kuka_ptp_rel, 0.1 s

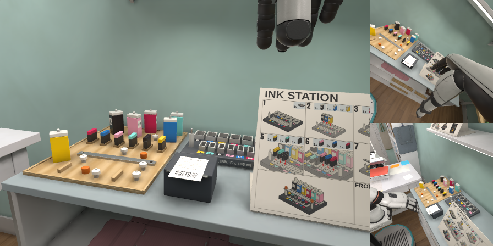R joints 73 -3 90 5 99 -105, 319 -386 371, 0 0 -100, 100 0 0, 136, tips 21 -16 175, 30 148 177, 6 149 178, -18 150 173, -40 147 146. Torso joints 472. Base. Camera 49 -358 347, 93 23 -28, 24 -97 2

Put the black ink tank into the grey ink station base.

SET_base({forward 20.9, left -18.8, turn_left 0.00})
